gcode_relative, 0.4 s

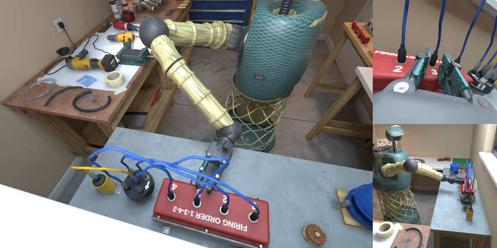R 872 22 988, 100 4 0, 4 -100 1, 27. Base. Camera 1037 103 1536, -49 -37 -79, -52 85 -8

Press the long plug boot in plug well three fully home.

G91 G1 X4.4 Y-0.6 Z-0.1
